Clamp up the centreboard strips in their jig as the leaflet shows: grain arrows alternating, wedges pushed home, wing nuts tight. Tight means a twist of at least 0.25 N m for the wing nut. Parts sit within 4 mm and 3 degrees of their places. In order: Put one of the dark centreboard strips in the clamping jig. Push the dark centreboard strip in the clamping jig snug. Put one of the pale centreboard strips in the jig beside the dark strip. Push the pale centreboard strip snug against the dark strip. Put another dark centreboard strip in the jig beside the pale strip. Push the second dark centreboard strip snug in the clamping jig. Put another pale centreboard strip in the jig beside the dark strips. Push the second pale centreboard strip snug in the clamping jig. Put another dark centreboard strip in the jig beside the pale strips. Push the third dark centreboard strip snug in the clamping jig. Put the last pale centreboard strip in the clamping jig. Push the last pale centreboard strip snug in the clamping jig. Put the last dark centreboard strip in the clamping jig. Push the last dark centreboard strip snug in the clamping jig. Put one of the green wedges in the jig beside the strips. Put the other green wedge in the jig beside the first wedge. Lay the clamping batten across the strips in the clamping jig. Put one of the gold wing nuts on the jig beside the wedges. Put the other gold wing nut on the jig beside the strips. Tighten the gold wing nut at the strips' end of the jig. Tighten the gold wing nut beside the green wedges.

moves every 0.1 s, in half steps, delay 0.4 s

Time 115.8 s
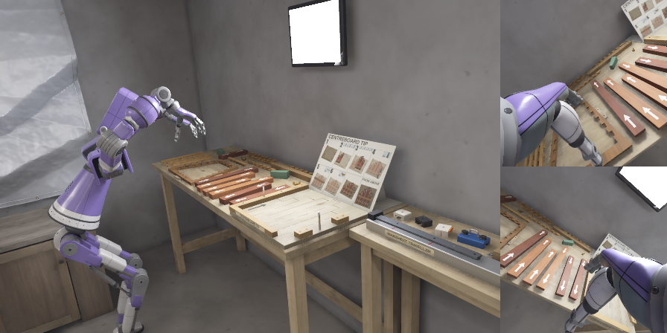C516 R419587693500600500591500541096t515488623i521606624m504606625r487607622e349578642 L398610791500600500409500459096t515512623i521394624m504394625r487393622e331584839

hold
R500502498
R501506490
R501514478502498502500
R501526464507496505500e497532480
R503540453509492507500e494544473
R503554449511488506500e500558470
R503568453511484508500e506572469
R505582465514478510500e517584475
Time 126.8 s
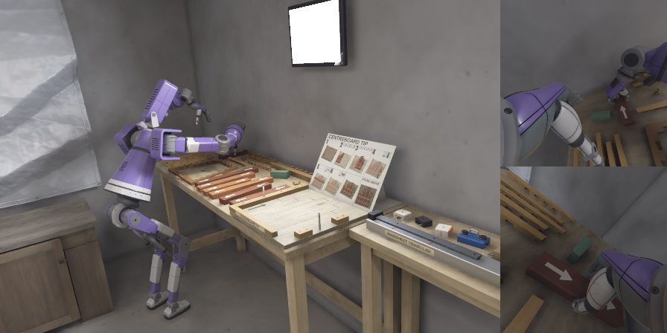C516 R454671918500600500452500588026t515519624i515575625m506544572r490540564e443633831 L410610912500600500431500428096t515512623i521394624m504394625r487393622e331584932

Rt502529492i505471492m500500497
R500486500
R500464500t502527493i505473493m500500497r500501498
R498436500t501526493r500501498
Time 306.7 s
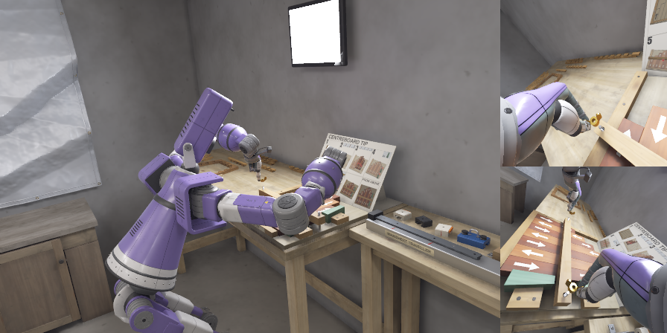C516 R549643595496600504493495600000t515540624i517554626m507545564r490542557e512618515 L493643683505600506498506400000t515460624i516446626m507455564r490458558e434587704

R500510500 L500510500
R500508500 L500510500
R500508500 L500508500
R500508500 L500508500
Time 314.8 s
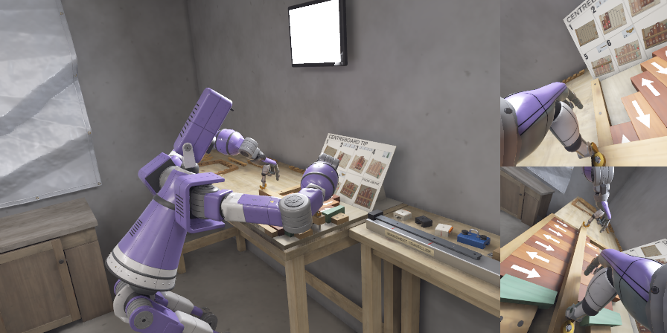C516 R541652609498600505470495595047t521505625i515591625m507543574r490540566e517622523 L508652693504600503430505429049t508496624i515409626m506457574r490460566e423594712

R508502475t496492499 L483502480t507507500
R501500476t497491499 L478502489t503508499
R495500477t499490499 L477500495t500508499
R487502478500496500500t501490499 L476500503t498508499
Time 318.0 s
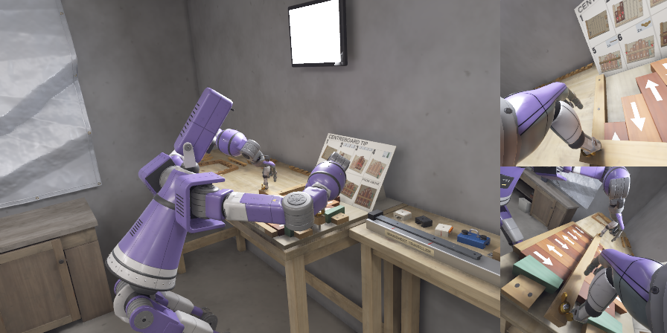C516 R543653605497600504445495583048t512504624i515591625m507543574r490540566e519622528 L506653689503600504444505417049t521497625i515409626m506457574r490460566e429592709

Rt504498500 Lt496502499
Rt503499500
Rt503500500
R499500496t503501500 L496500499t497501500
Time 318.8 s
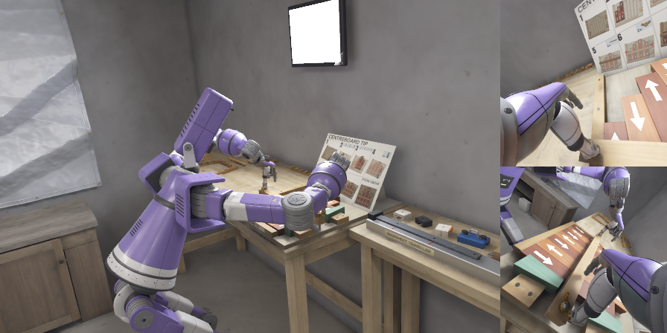C516 R543653605497600504445495583052t515500624i515591625m507543574r490540566e519622528 L506653689503600504444505417052t517500624i515409626m506457574r490460566e429592709

R483500480500494500500 L477500507500494500500
R478500485500494500500 L478500513500494500500
R475500492500494500500 L483498519500494500500
R473500498500492500500 L487500522500494500500t495500500e484498504
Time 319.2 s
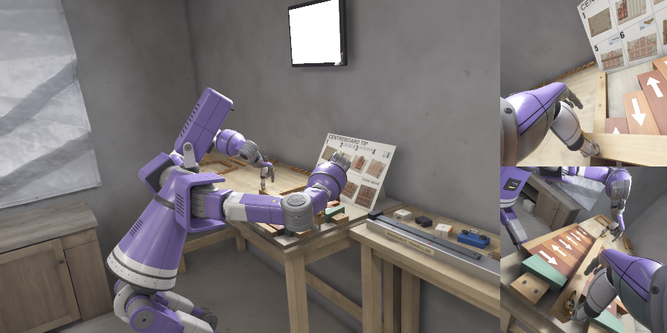C516 R543653602497600504442495581049t515503624i515591625m507543574r490540566e518622526 L502653688503600504447505415051t517499624i515409626m506457574r490460566e428592710

R474500504500492500500t504502501 L494500525500494500500
R477500509500492500500 L500500526500494502500t496497501
R482500515500494500500t503504501 L505500523500494502500t496496500
R487500520500494502500 L511500521500494500500t497495500
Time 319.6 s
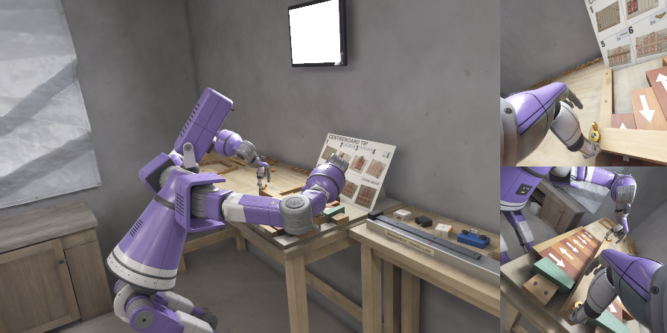C516 R539653599497600504438495578051t514501624i515591625m507543574r490540566e517622523 L499653690503600504451505413052t518500623i515409626m506457574r490460566e425592711

R491500522500494502500t502507501 L516500516500494498500t498493501
R497500523500492500500 L522500513500494498500t499493501
R503500522500492500500t500508501 L523500507502492500500t501493501
R511500519500492500500t498508500 L522500499502492500500
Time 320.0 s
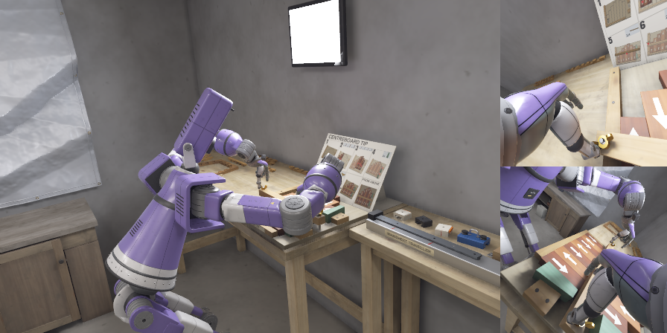C516 R534653600497600504433495574054t517498624i515591625m507543574r490540566e517623523 L498653695502600504455504411054t515502624i515409626m506457574r490460566e423592712

R516500516500492500500 L521500493500494500500t504493501
R520500511500492500500t495505500 L520500487500494498500t506495501
R521502505500492500500t494502500 L516500482500492498500t507497501
R524502499500492498500t493500500e506492515 L511500478500492500500t508498501
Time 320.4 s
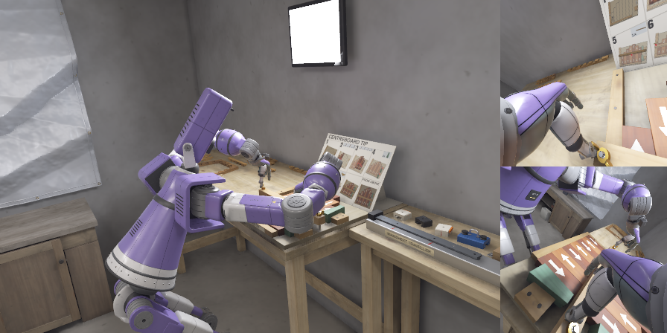C516 R533653604496600504430495571051t520501625i515591625m507543574r490540566e519623528 L501653697502600504459504409052t511500624i515409626m506457574r490460566e426593711

R523502491500492498500t494497500e503492510 L504500475500492500500t509501500e520488485
R522502485502492500500t494495500e503494506 L499500476500492500500t508504500
R517502479502492500500t495493499 L491500477500492500500t506507500
R513502476500492500500t496491499 L485502480500494500500t502509499
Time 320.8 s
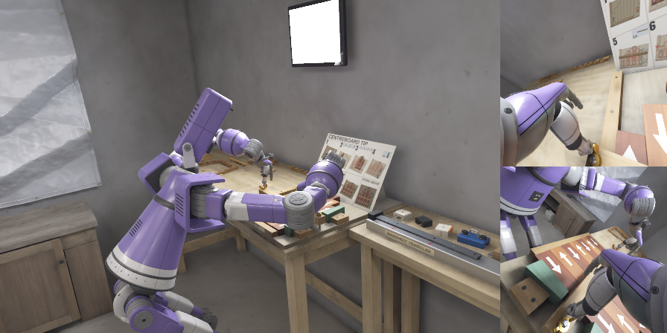C516 R536653606495600503426494567044t520508625i515591625m507543574r490540566e521623532 L504653695502600504463505407045t510493624i515409626m506457574r490460566e430593709

R506500475500492500500t499490499 L480502485500494500500t500510499
R500500472500492500500t502491499 L477500491500494500500t498510499
R492500473500492500500t504492499 L476500499500494500500t497508499
R487500478498492500500t505494499 L476500503500494500500t497506499
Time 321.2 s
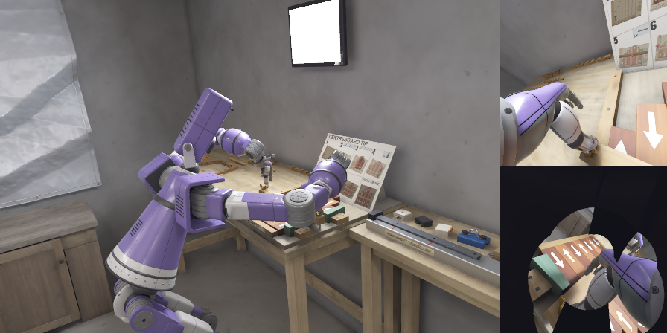C516 R540653604496600504422494563042t514510625i515591625m507543574r490540566e521622533 L503653691502600504468505405042t518490625i515409626m506457574r490460566e433591707

R486500484498494500500t506496500 L481500507500494500500
R488500490 L485500508
R493500495500498500500t506501501 Lt496501500
Rt505503501 Lt495500500
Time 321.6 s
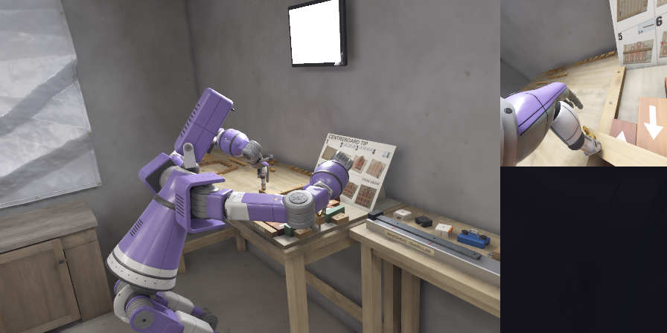C516 R540653599496600504419494558050t511502624i515591625m507543574r490540566e520622531 L499653689502600504473505404050t521498624i515409626m506457574r490460566e432591707

Rt504504501 Lt495498500
Rt504505501 Lt494497500
Rt503505500 Lt494496500
Rt503505500 Lt495496500
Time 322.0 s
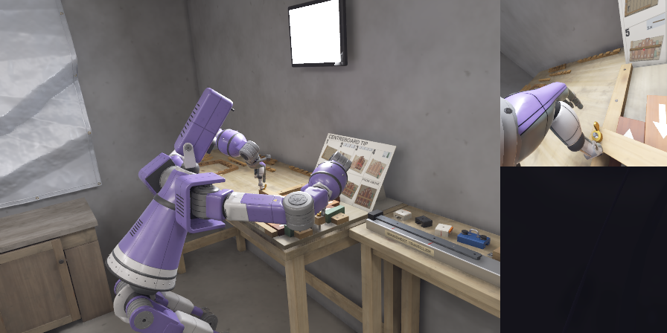C516 R538653597496600503417495555055t514497624i515591625m507543574r490540566e520622529 L496653691502600504475504403054t521502624i515409626m506457574r490460566e430591708

Rt503505500 Lt495496500
Lt496496500
Rt502505501
hold
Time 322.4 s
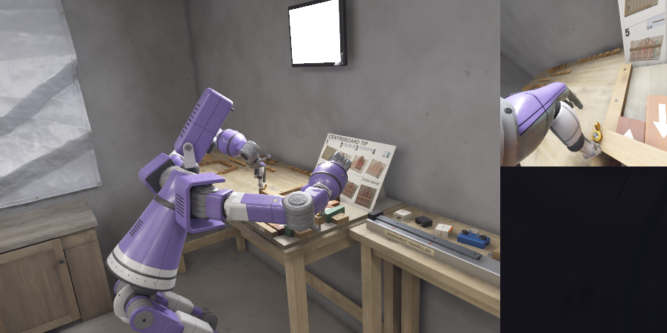C516 R538653597496600503417495555052t516500624i515591625m507543574r490540566e520622529 L496653690502600504475504403053t518500624i515409626m506457574r490460566e430591708

Rt501505501 Lt497496501
hold
R500500500t499502500i500495500 Lt498496501i500503500
R502500500t499501500i500490500 L499500496t499499500i500508500
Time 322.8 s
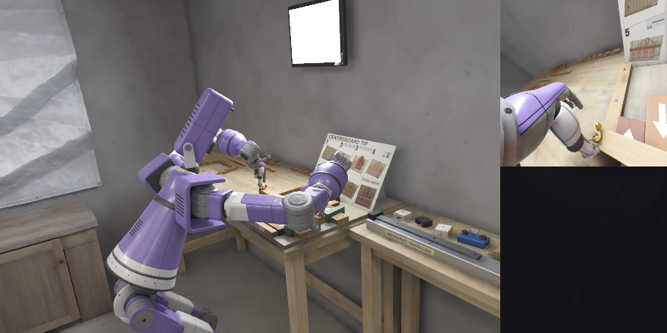C516 R538653597496600503417495555051t517501624i515591625m507543574r490540566e520623529 L496653690502600504475505403051t516499624i515409626m506457574r490460566e430591708

R506500499t499500500i500488500 L499500494t499500500i500510500
R508500499t499500500i500488500 L501500492t499501500i500510500
R510500497i500488500 L501500492i500511500
R510500497i500488500 L501500492i500512500
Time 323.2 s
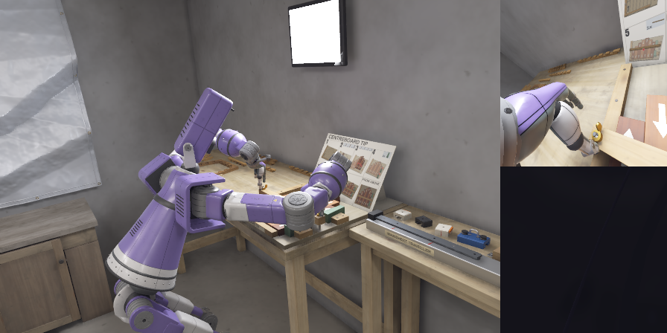C516 R538653597496600503417495555049t516502624i515590625m507543574r490540566e520622529 L496653690502600504475505403050t516498625i515409626m506457574r490460566e430591708

R508500499t500503500i500498500 L501500492t500501500i500513500
R508500499t500514500i501492498m500500499r500500499 L501500492t501494500i501505499
R508502497t500503500i500496500m499500500r500500501 L501500490t501500500i500503500
R508502497t500506500 L501500490t500495500i500503500
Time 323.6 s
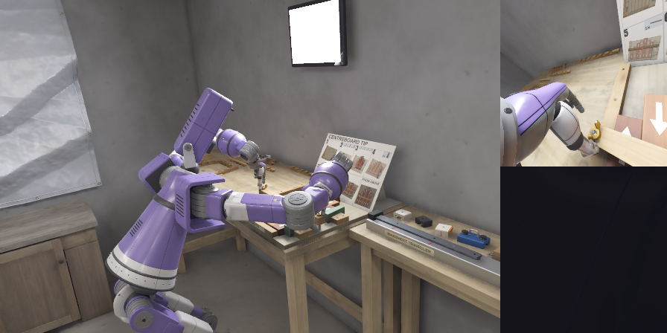C516 R539653596495600503417495555042t515502624i515575625m507543574r490540566e520622530 L496653689502600504475505403044t515498625i515422626m506457574r490460566e431591708

R508500497t500507500i499499501r500500501 L501502490t500492500
R510500499t500512500 L501502492t500489500
R510500499t500513500 L501500492t500488500
R508500499t500513500 L501500492t500488500
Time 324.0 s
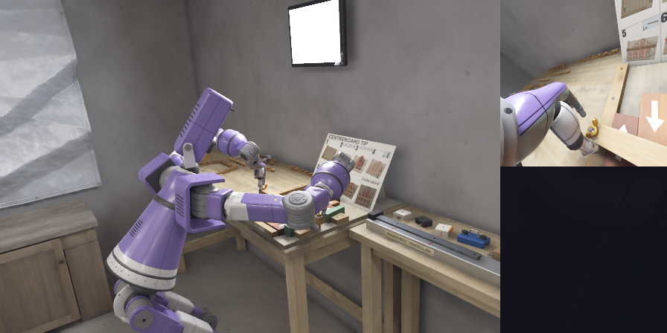C516 R541653596496600503417495555029t515511625i516566625m506543574r490540565e520622531 L496653687502600504475505403036t515495625i516432625m507457574r490460566e432591707

R508500497500500498500t500509498i501489497m500501499r500500499 L501500492t500488500
R508500497t501513497i503481495m501500497r500500497 L501502492t500496499i500503499
R508500499t500504498i501489497 L501502492t501487497i502514496m500500498r500500498
R508500499i500497500m500500497r500500497 L501500492t500496500i500499500m499500500r500499500
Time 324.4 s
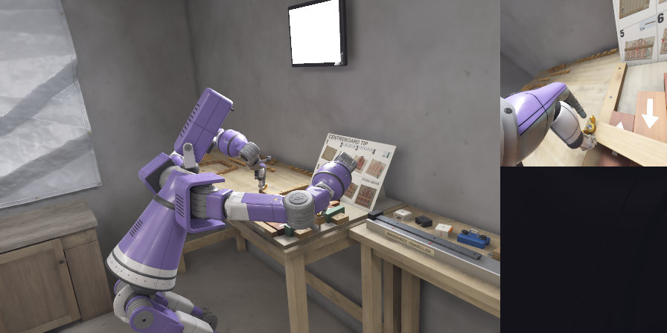C516 R543653595495600503417495555019t515520625i515566626m506543574r490540566e520622531 L496653685502600504475505403025t515486625i515435626m507457574r490460566e433591707

R508502499500504500500t499498502i498514503m500500502r500500502 L501500492500502500500t500495499i500502499r500500499
R506502499500514500500i498516503 L501500494500512500500t500498500i500501500m500500498r500500499e494494501
R502502500500528500500i498516502 L500500498500528500500t499500501i499496501m500500501r500500501
R500500500500548500500i499505501m500500502 L500500500498550500500t499501501i499495501m500500501r500500501
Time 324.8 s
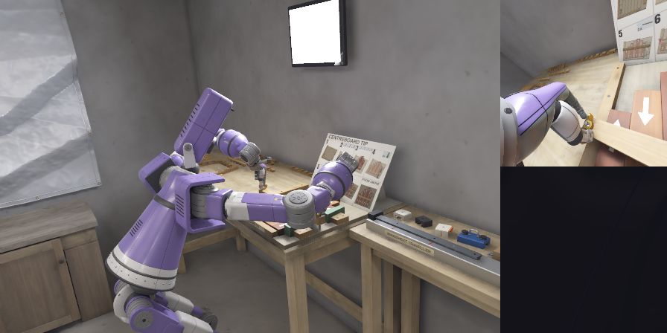C516 R544653595496600503417495555002t516531623i517552622m507543571r490540564e521622532 L497653684502600504475505403012t516475624i516439625m507457574r490460566e434591706

R500500498500572500500i500498500 L498500500498572500500i499494501
R500500498500592500500e455492414 L498500502500592500500e409522541
R498498498500606500500i500496499 L498500500500604500500i500499500
R496498499502610500500 L498500500500610498500
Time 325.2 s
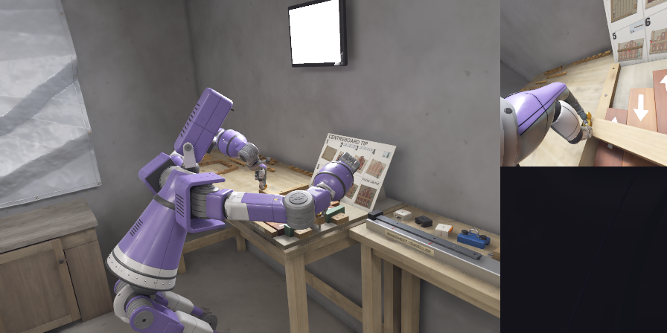C516 R545653595496600503422495563012t515529625i515568626m507543573r490540566e520622530 L497653683502600504467505406007t516470624i516439625m506457573r490460565e433590707

R498500500502606500500 L498500502500608498500i500502500e409538525
R498500500502598500500 L500500502500600498500
R500498500502594500500t502501499 L502498502498594498500
R500498500502588500500 L500500500498588498500t498500500
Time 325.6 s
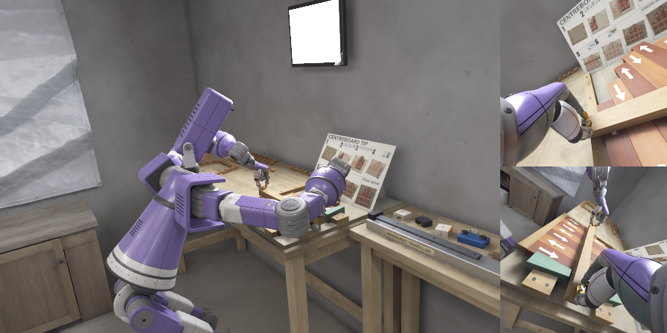C516 R545653595499600503472497596011t514528625i515566626m507543574r490540566e512621515 L497653682503600502419504441011t516471624i515434626m506456575r490460566e417594714

R500500500502584500500t503501499i500498500 L502500500498584498500i501503499e503538508
R500500500502588500500 L502500500500588500500e523556509
R500500500500596500500t503502500e534496542 L500500500500598500500i501504499
R500500502500606500500t503507499i501493498m500500498r500500498 L500500498500596500500e558540496
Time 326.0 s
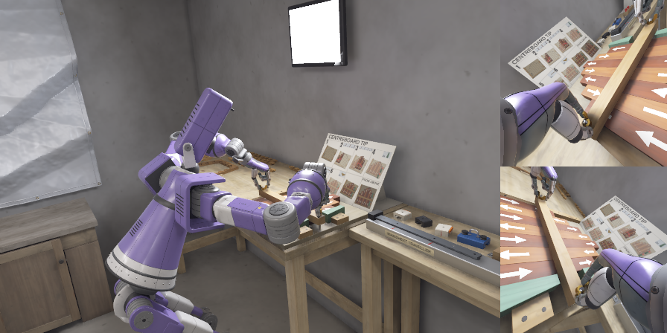C516 R545653595501600503541497591011t513528625i515566625m507543574r490540566e504620505 L496653683504600500400504509011t516471624i515434626m506456575r490460566e403601718

R500498500500610500500t503508499i501492498m500500497r500500497 L500498498498560498500t496499500i501504499
R500498500500610500500i500493498m500500497e561498598
R498498500498602500500t504507499i500494499m500500497r500500497e551476598 Lt494498499i501504499
R498500500498594500500i499495499m500500497r500500497e537446588 L497500496502502500500t493498499
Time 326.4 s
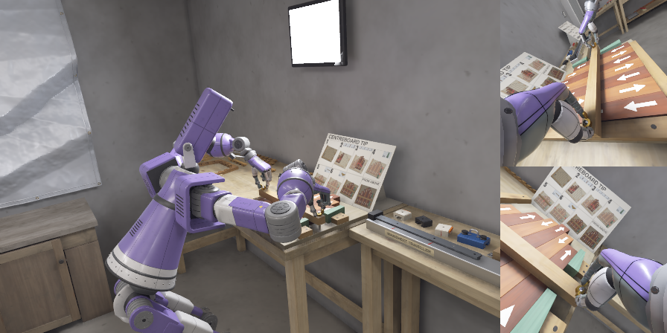C516 R545654595503600502587496550011t513528624i515566626m507543574r490540566e507619508 L497653683503600497424504565012t517472625i515434626m506456575r490460566e407610719

R500500498498566500500t506505499i499495499m500500497e520444556 L497500496t492498499i501505499
Rt508504500i499496499m500500497r500501498 Lt491497499
Rt508503500i499497499m500500499r500501500 Li501505499
Rt508503500i499498499m500500501 Lt490497498
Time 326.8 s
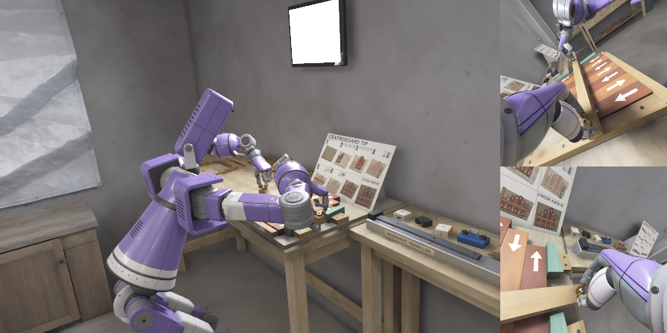C516 R545653595504600500597496478010t509529624i516565625m507543571r490540563e518618526 L497653683503600495444505582012t519472625i515434626m506456575r490460566e412613719

Rt508502500m500500502r500500502 L497498496500504500500t490496498i501506498
Rm500500503r500499503 L498500498500522500500t489496498
Rt508505500i499497499 L498500498500542500500
Rt508507499i499494498m500501500r500500499 L498498498502538500500t489496499
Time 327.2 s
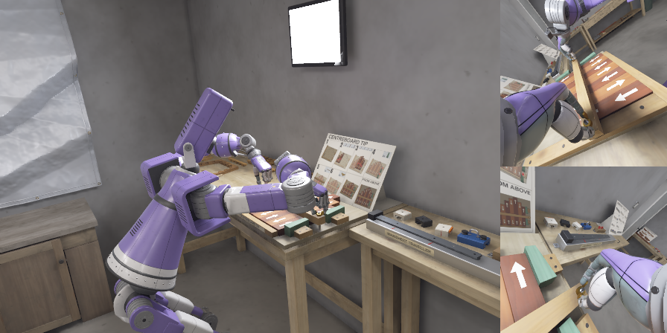C516 R546653595504600498587496451011t507528624i517564626m507543568r490541560e521611533 L497653683503600496444505583012t518472625i515434626m506456575r490460566e412613719

Rt508509499i499493498m500500497 L497498496502520500500i501507499
R495498497500502500500i499493498r500500497 Lt488495498
Rt508509499i499492498m500500497r500500497 Lt487495498
Rm500500497 L498500498500504500500i502507498
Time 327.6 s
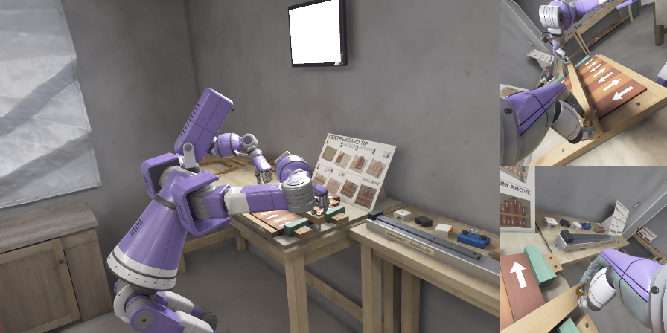C516 R546653595504600498587496451011t507528624i517565625m507543571r490540563e521611533 L497654683502600495455505589012t518472624i515434625m506456575r490460566e416614718

Rt508507499i499493498m500500497r500501498 L498500498500526500500i502508498
Rt508506500i499494499m500501498 L498500498500552500500t487494497
Rt508505500i499495499m500501500 L498498498500548500500t487494497
Rt508504500i499496499m500500502r500500501 L497498496500526500500t486494497
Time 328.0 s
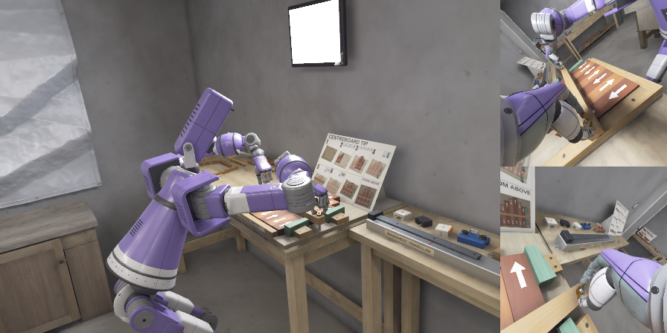C516 R546653595504600498587495451010t507529624i517564625m507543568r490541560e521611533 L497653683502600496462505593012t517472625i515434626m506457575r490460566e418614718

Rt508504500i498498499m500500503r500500502 Lt485494497i502509498
R497500496t508503500m500499503r500500503
Rt508502500i498498499m500500503r500499503
Rm500500503r500499503 L498498498502526500500t484493497e523492491
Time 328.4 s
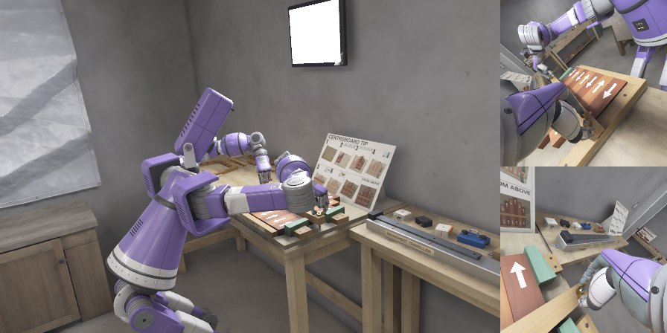C516 R546653595504600498587495451011t507528624i517564626m507544565r490542558e521611533 L497653683501600495485505599012t517472625i515434626m506457575r490460566e424615716

Ri498499499m500500503 L498498498502554500500i502510498
Ri498498499r500500502 L498498498500550500500i502510497
Rt508504500i499497499r500500501 L498500498500526500500t483493496
Rt508507499i499495499m500500499r500500499
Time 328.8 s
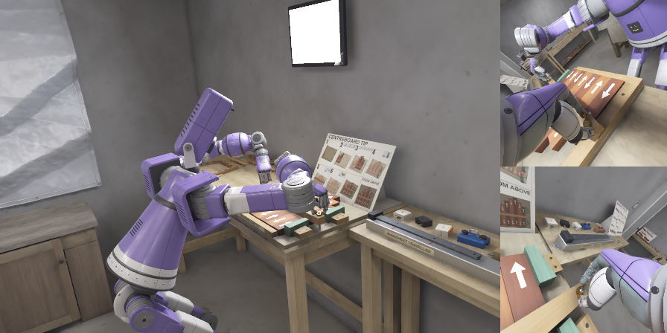C516 R546653595504600498587495451011t507528624i517565625m507544568r490541561e521611533 L497653683501600495487505599012t517472625i515434626m506457575r490460566e425615716

Rt508509499i499493499m500500497r500500497 Lt482493496i503511497
L496498499500508500500t481492496i502511497
Rt508507499i499494498m500500497r500500497 L496498499500526500500
Rt508505500i499496499m500500497r500501498 L498498498502546500500
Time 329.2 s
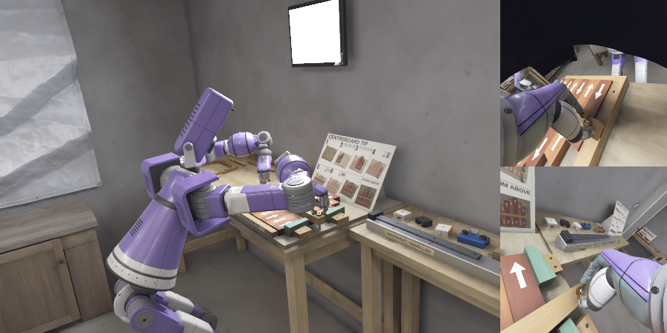C516 R546653595504600498587495451011t507528624i517564625m507544571r490541563e521610533 L497653683500600495512505599012t518472625i515434626m506457575r490460566e432614713

Rt508504500i499497499m500500499 L498498498502544500500t480492495i502512497e537492478
Rt508503500i498498499m500500501r500501501 Li503512497
Rt508503500i498499499m500500502r500500502
Rt508502500m500500503r500499503 Li503513497
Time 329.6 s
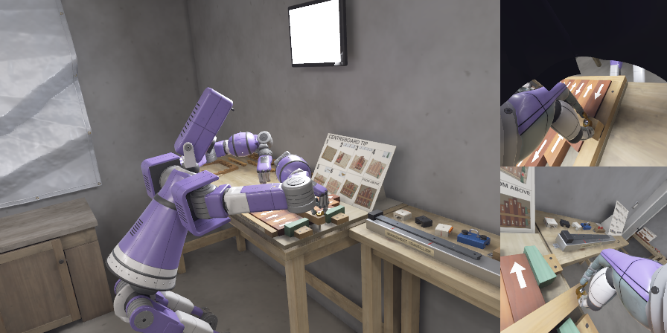C516 R546653595504600498587495451010t507529624i517564626m507544568r490541560e521610533 L497653683499600495518505598012t517472625i515434625m506456575r490460566e434615712

Rr500499503 L496498499500508500500
Rt508504500i499497499m500500502 L496498499500526500500
Rt508506500i499495499r500501500 L496498499502546500500t479491495i503514496
Rt508507499i499493498m500500498r500501498 L496498499502544500500
